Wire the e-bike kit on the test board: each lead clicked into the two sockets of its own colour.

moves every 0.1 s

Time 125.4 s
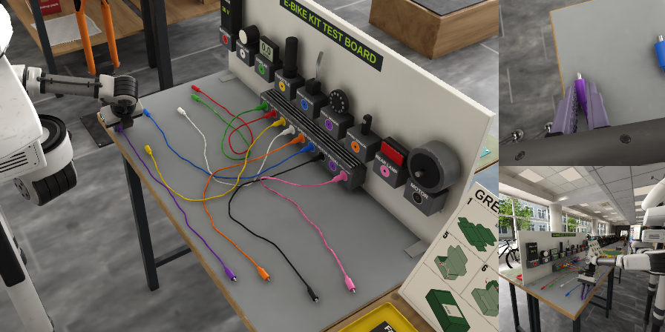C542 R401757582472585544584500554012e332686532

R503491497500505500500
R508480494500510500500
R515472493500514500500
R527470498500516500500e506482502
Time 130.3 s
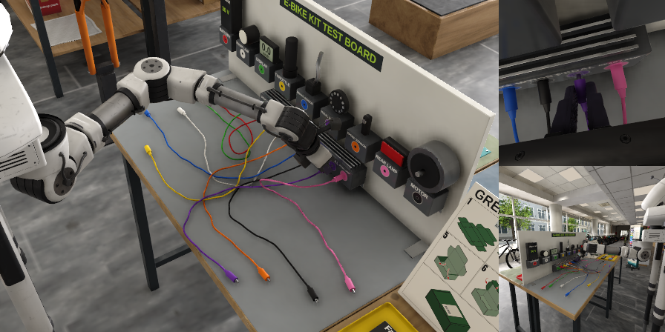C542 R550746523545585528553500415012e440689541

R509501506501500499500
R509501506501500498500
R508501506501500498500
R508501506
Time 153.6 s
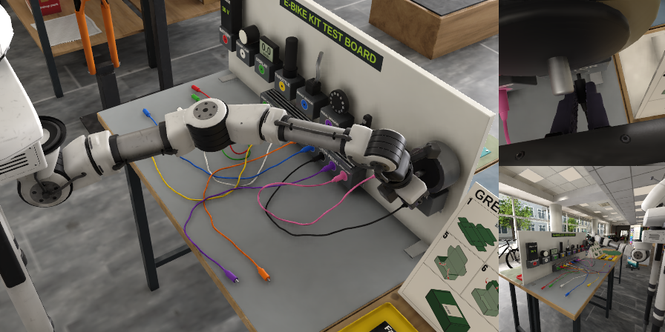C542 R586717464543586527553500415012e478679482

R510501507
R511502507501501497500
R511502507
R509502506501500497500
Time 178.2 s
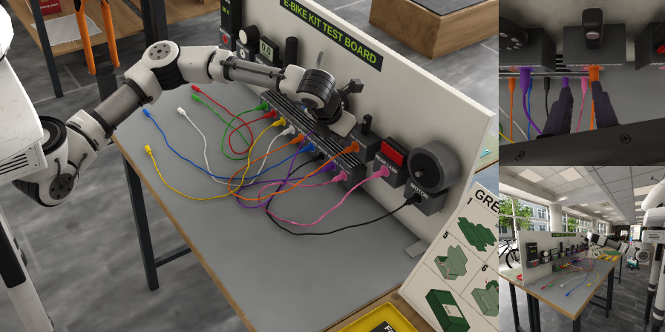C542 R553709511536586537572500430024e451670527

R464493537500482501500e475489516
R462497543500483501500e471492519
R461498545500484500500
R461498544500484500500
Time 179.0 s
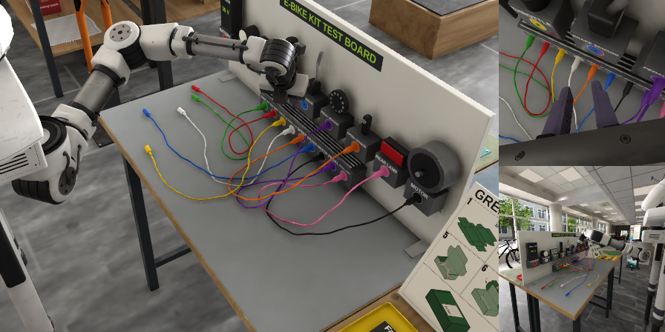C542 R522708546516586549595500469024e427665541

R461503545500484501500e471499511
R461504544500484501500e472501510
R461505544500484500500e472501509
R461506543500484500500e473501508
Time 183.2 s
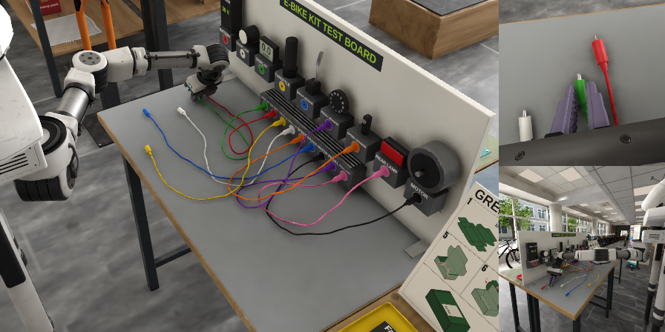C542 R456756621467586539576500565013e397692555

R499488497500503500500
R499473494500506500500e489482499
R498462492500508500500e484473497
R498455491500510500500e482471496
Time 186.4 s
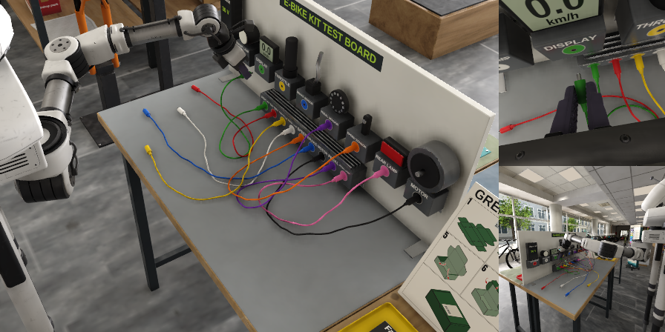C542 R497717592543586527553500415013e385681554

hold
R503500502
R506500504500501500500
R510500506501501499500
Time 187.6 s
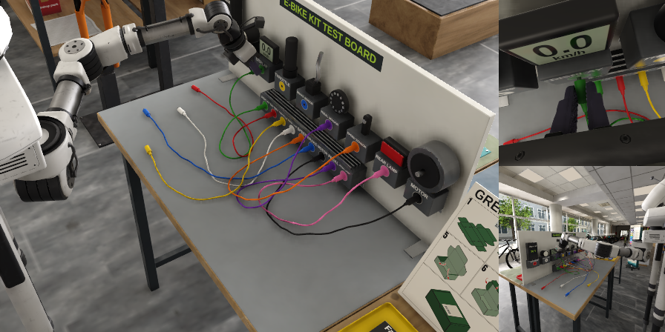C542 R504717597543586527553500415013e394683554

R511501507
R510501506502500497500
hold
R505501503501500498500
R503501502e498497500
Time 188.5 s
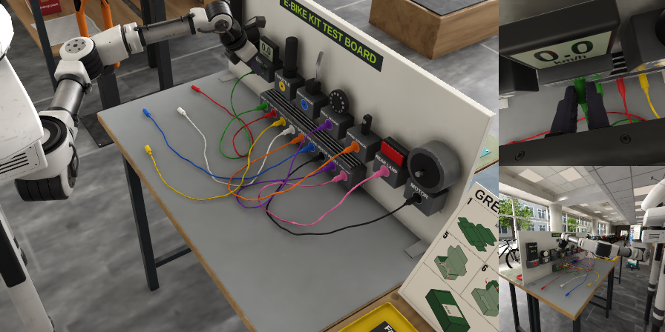C542 R505717597544586527553500415013e394682554

hold
R500500499500500500512
hold
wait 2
R499500500
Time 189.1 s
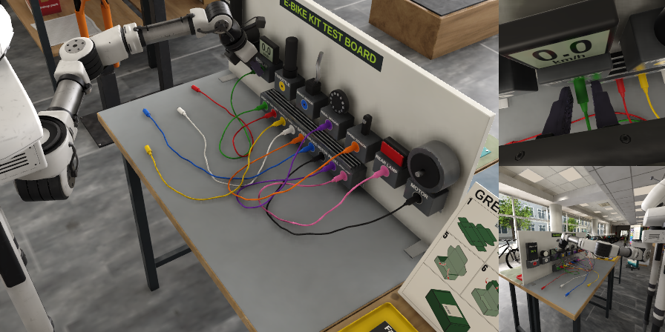C542 R505717597544586528553500415025e394682554

hold
R499498500500499500500
R497495499500497500500
R494489497500492500500
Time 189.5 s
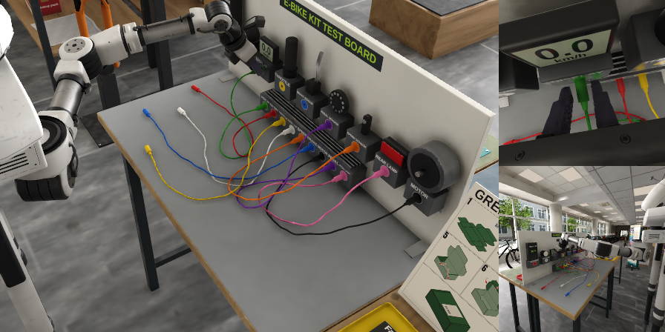C542 R505716597543586528554500416025e393682554

R489483496500487500500
R485480498500483500500
R482483503500481501500
R480489508499480501500e495483495
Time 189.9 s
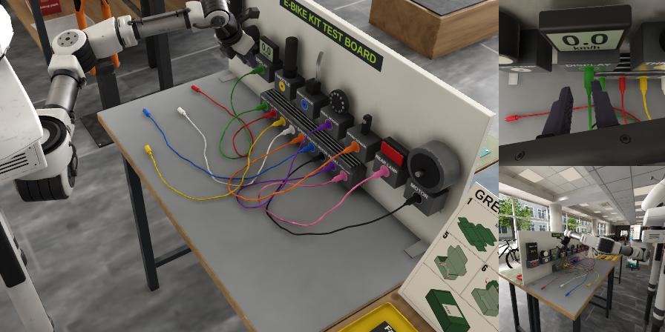C542 R499709597536586537571500430025e391675553

R479494512499480500500e495486496
R477497515500480500500e495490497
R477498516500481501500e496492497
R477500516500481501500e498492497
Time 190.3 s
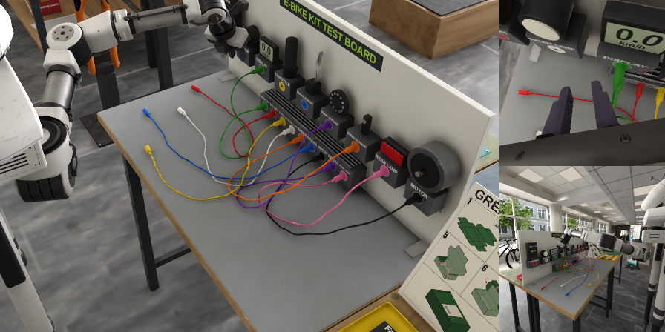C542 R491708601526586544586500449025e389671551

R477501516500480500500e499493498
R478502515500480500500
R478504514499480500500
R479506513500480500500
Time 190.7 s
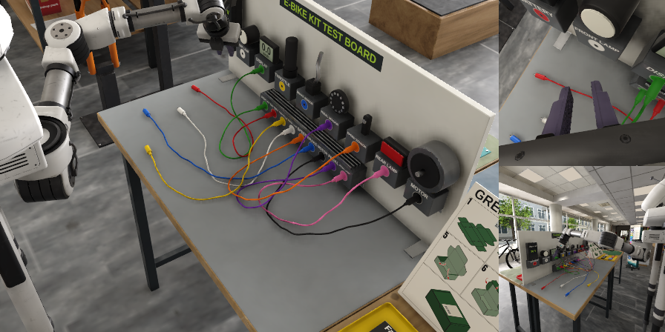C542 R481708608512586550597500478025e389669551

R479507513500480501500
R479508513500480501500e504498499
R479510513500481500500e504499500
R479511513500480500500e504501500
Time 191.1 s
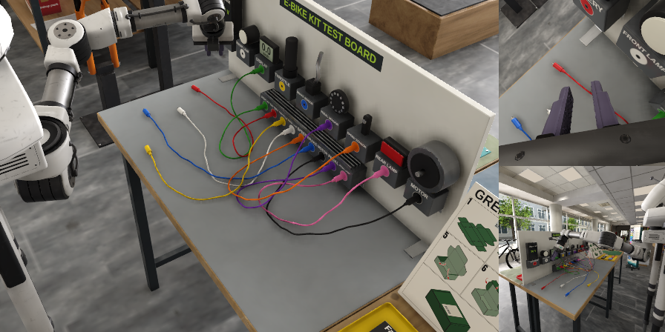C542 R473711614497586551600500505025e390669551

R480512512499480500500
R480513511499480500500
R480514511500481500500
R480516511500481501500
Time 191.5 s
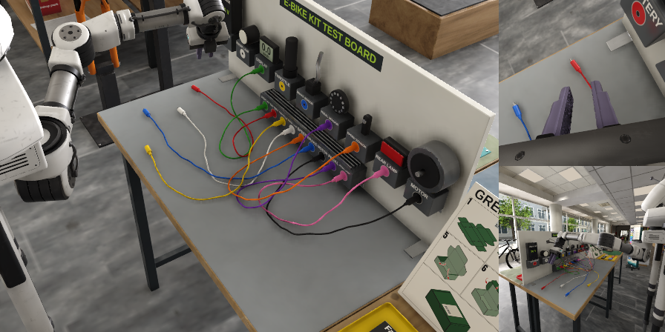C542 R465716618485586548595500530025e392671551

R481518512500480501500
R483524513500481500500e510511503
R486532514500484500500e510515503
R488537514500488500500
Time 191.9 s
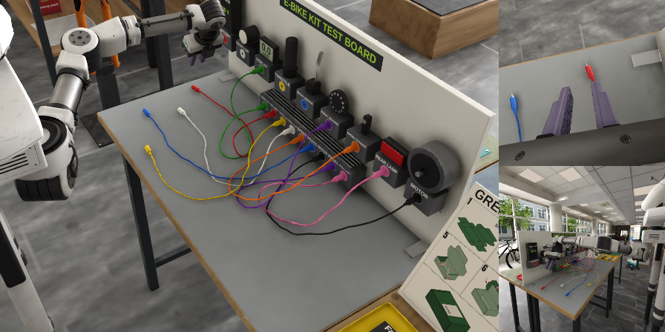C542 R458726624472586542583500556025e396676553

R492538513500491500500
R495536512500492500500
R495535512500493500500
R496531510500494500500
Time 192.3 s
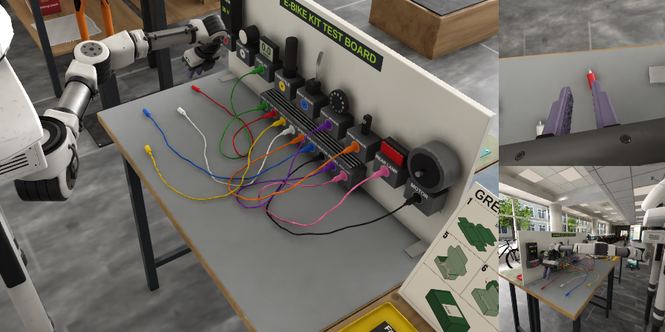C542 R455741629467587538575500566025e401686554

R496523508500496500500e509511501
R498514504
hold
R500502500
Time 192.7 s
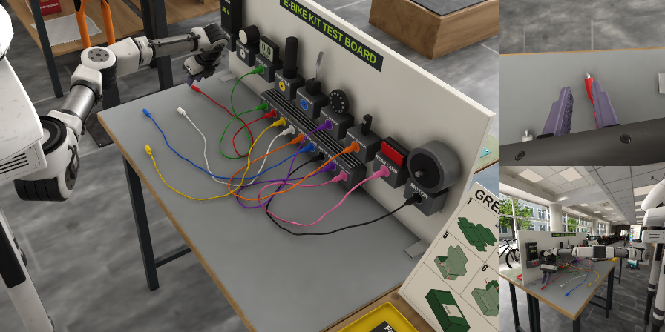C542 R454747631466587536573500568025e403689554

R500500501500499500500
hold
hold
R501504502
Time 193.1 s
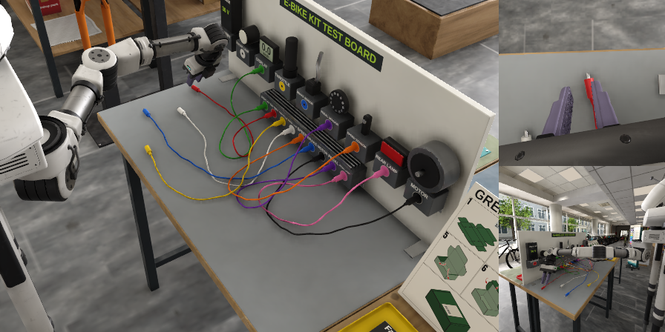C542 R454748631465587536572500569025e404689554

R502509504
R504515505
R504518505
R503516503
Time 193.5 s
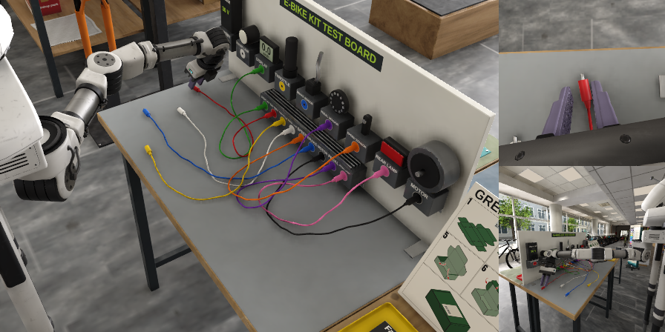C542 R455752633465587536572500569025e407693554

R501512501
R500506500
R500503500
hold
R500501500500500500476
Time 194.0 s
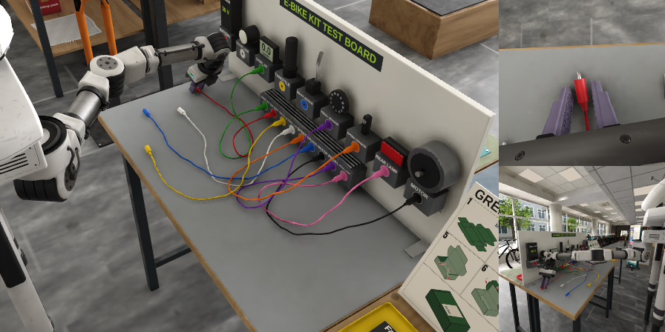C542 R455756633465587536572500569024e407695554

hold
hold
hold
hold
hold
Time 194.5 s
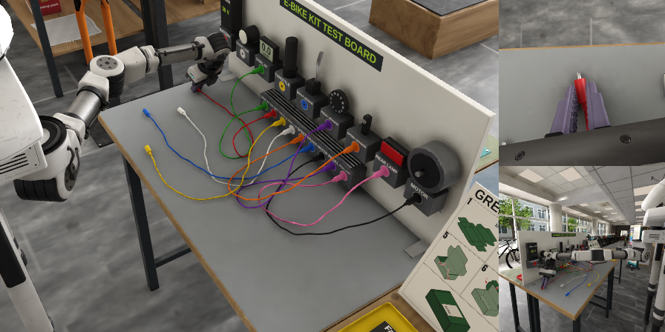C542 R455756633466587536572500569012e407695554

R499500500
R499494500500501500500
R498486499500503500500
R496472498500507500500
R494462497500509500500e477474500
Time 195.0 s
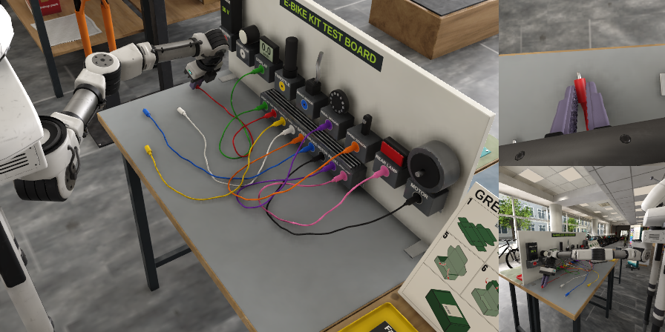C542 R455751633467587538576500565012e404692554

R494454497500511500500e475469498
R495453496500513500500e476470497
R497459497500516500500e476476497
R499467499500518500500e478482497
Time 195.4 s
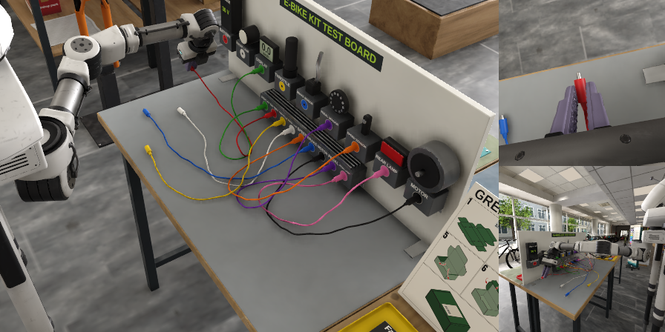C542 R453733632475586543586500551012e394680554

R502476502500519500500e481487497
R504483502500520500500
R504485502500520500500
R504486502500520499500
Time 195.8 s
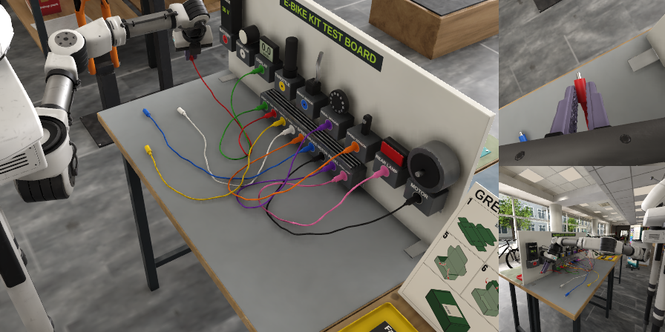C542 R454725632487586549597500525012e386676553

R504485502500520499500
R505486502500520500500
R505486501500520500500e488494497
R505486501500520500500
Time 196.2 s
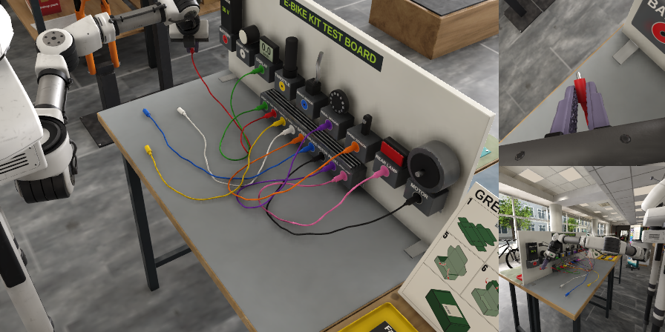C542 R456719633501586550600500497012e380675552

R505485501500520500500
R505486501500520500500
R504487501500520500500
R505487501500520499500
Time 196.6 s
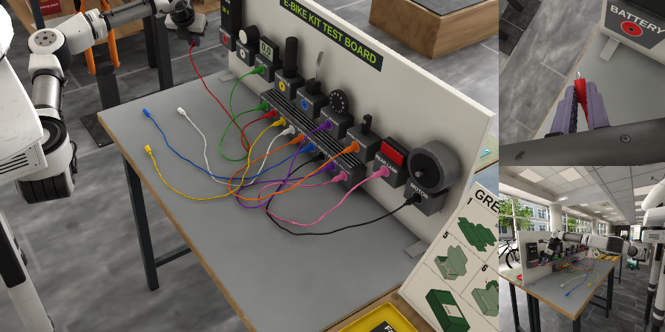C542 R458713633515587548595501469012e376675551

R505488501500520499500
R505489501500520500500
R507491500500520500500e501502501
R508494501500520500500
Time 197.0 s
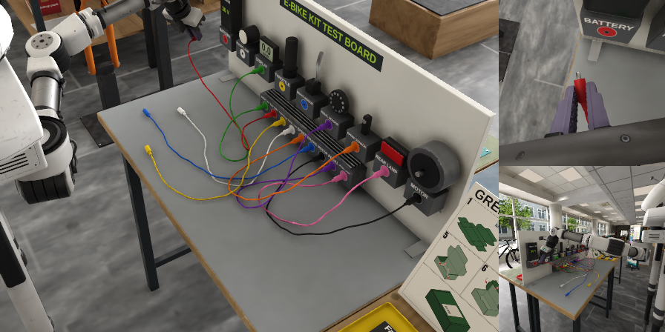C542 R460709633528587542583500444013e375677551

R510501503500520500500
R513509504500520500500
R516517506500519500500
R518521506500517500500
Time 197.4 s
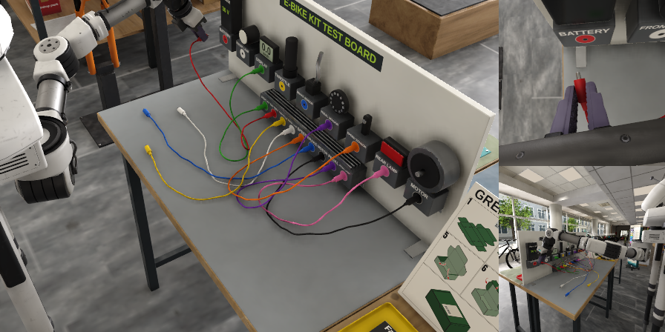C542 R465711635538587532564500424013e380682553

R514519506501513500500
R509513504501509500500
R504506502
hold
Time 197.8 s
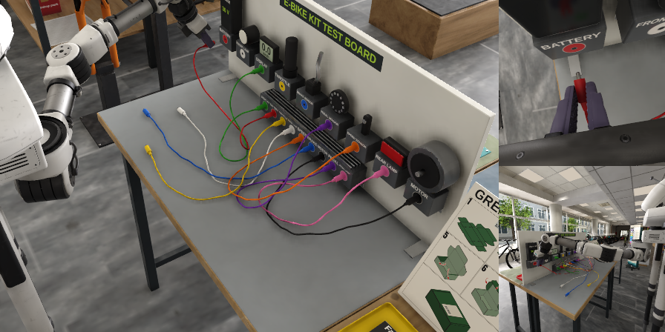C542 R469717636542587527553500415013e385686554

R501500500500500500500
hold
hold
R503500501499500501500
R506499503
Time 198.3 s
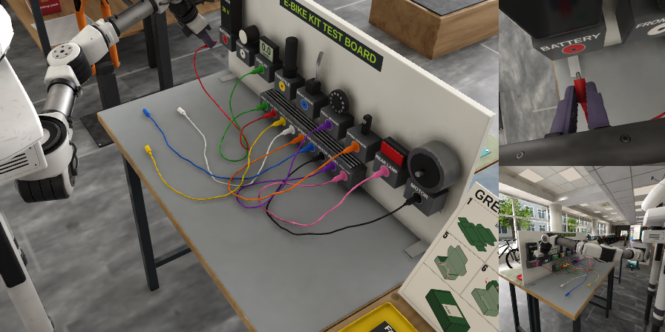C542 R469717636542587527553500415013e386686554

R510499506499501502500
R512499508499501502500
R512499507499500502500
R510500506
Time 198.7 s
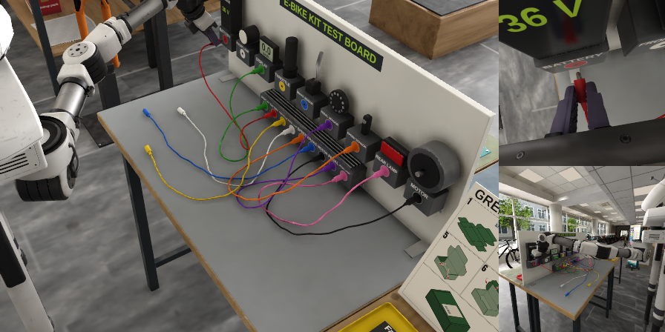C542 R474717639541588524552500415013e397685554

R508500506
R507500505
R508500505501500499500
R509501506502500498500
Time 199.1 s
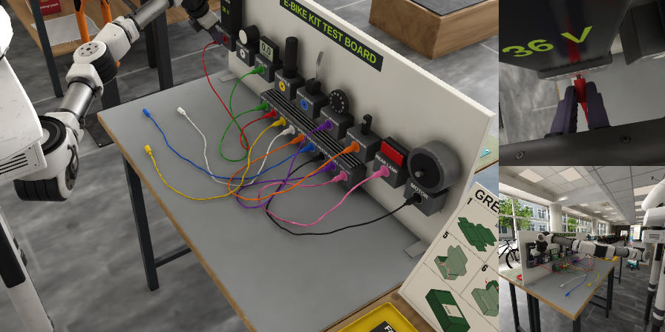C542 R476717641540589524553500415013e403685554

R510501506
R511501507502500497500
R510501506
R508501505
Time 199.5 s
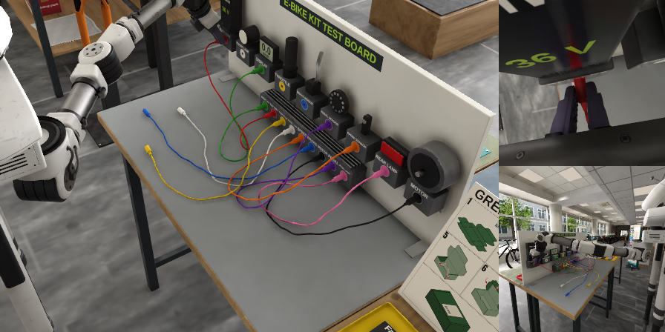C542 R477717641540588524552499415013e406685553

R506501503502499498500
R503501502502499499500
R501501501501500499500
R500501500500500500500
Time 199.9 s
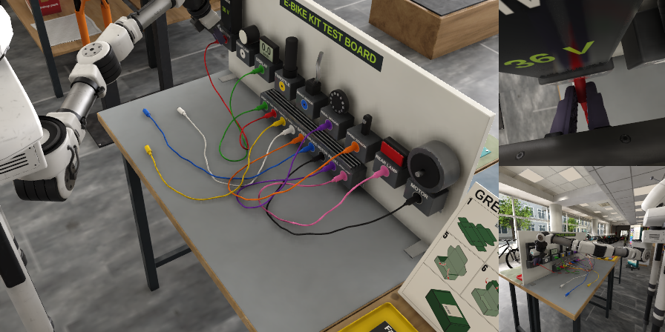C542 R477717641540588525553500415012e405685553

hold
hold
R500501499500500500512
hold
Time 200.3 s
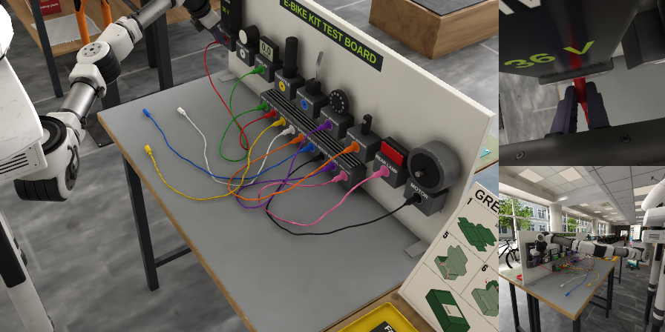C542 R477717641540588525553500415012e404685554

hold
hold
R500500500
hold
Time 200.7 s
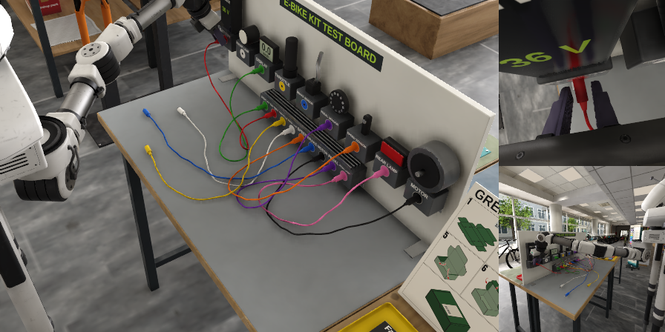C542 R477717641540588525553500415024e404685554

R500499500
R498496499500498500500e495494500
R495491498500495500500
R491483497500489499500
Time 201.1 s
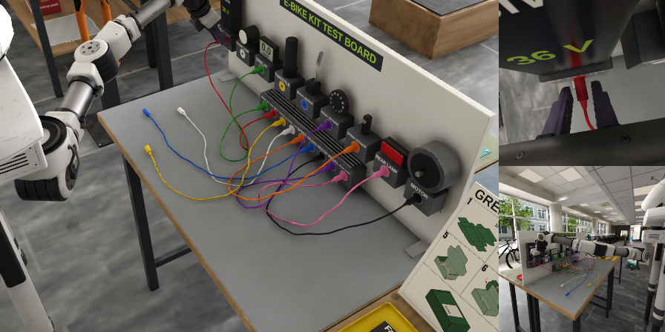C542 R477715641539588526555500417024e402683553

R489479494500485499500
R487481490501482500500
R487487487501481500500
R487493485500480500500
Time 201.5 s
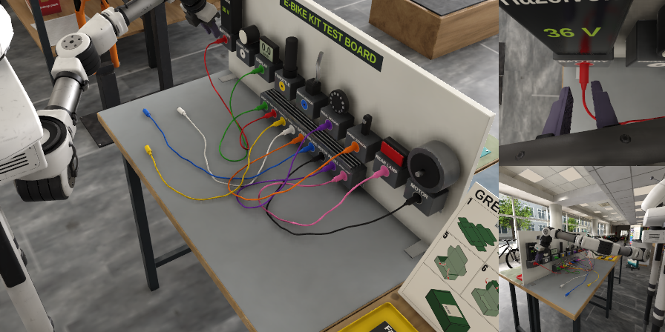C542 R472708637532588535573501432024e391678553

R487496484500480500500e477486496
R488499483500480500500e480485495
R488500483500480500500e483486494
R488502483500480499500e486488495
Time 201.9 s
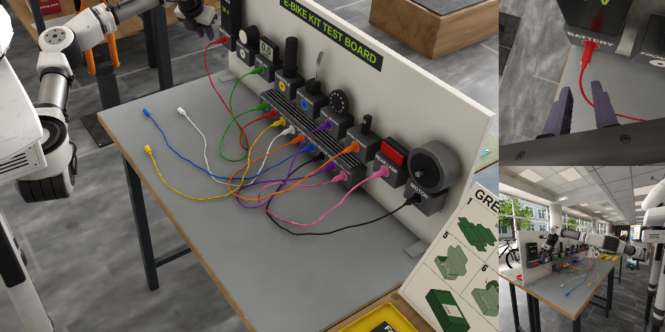C542 R467708631521588543589501455024e383673552

R489503484500480500500
R488506484500479500500
R490507484500480500500
R489510485500480500500
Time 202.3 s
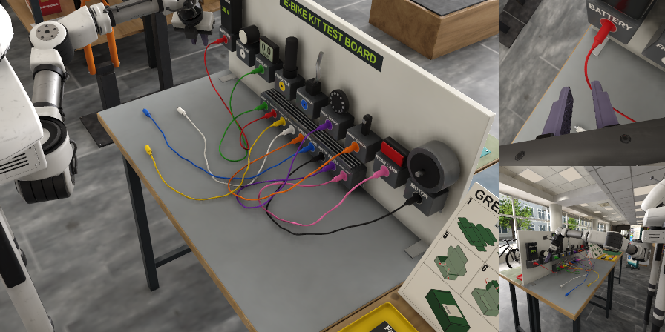C542 R462709624509587548598500482024e379669550

R489511486500480500500
R489512486500480500500e501494498
R490513485500480500500e502501501
R490514485500480500500e503509504
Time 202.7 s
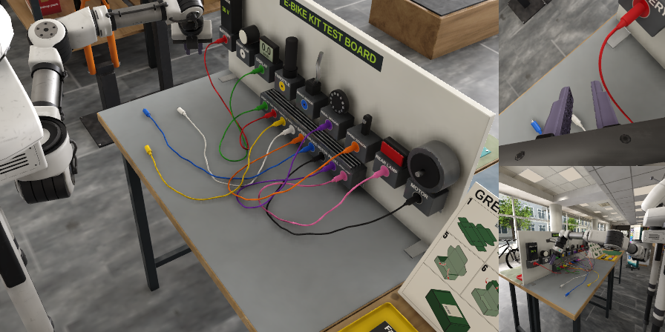C542 R457714618495587549600500510024e379668549

R490515485500480500500
R489516485500480500500
R489520484500480500500
R489528483500482500500
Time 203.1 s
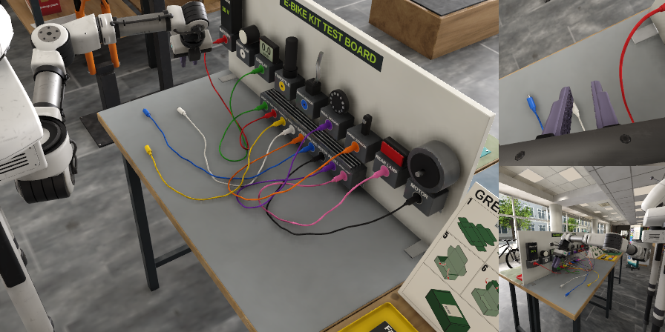C542 R453721612482587546593500537024e380672551

R490535483500485501500
R491538484500489501500e498513503
R492537486500492500500e498513503
R493536487500493500500e496513502
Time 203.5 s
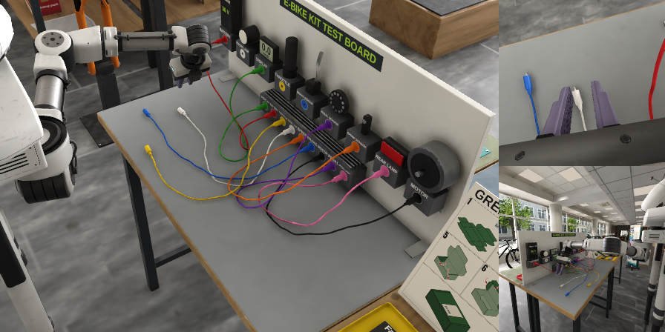C542 R449735606474586543585500552024e379677552

R493534488499494500500e499509502
R495527490499495500500e500505501
R496519493500497500500e500504501
R498510496500498500500
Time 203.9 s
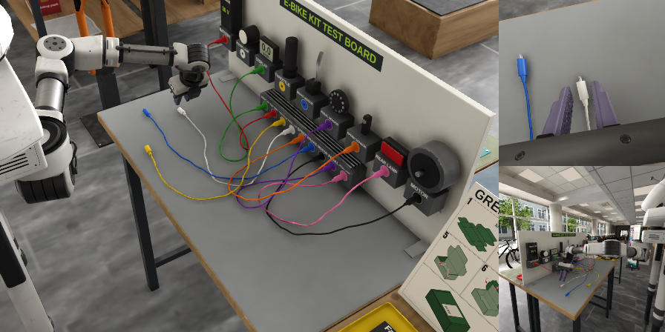C542 R447747602471586541581500558024e379680553

hold
hold
R500500500
hold
R499503500
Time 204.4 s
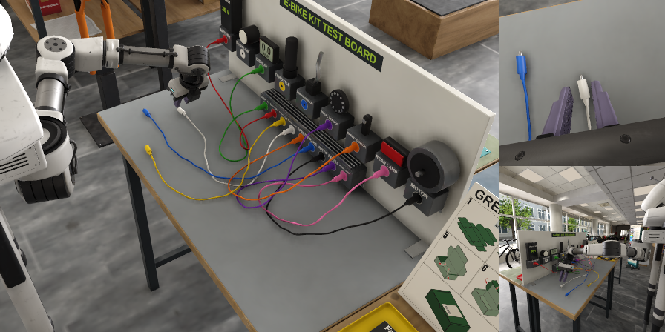C542 R447748602470586540581500559024e379680553

R499507501
R499513501500499500500
R499517501
R500518501500499500500
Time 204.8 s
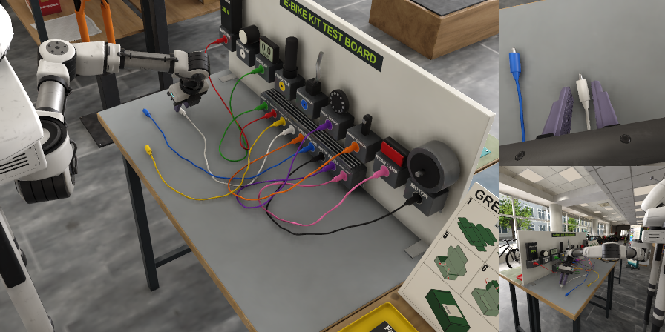C542 R446753602470586540580500560024e379683553

R500514500
R500509500
R500504500
R500502500
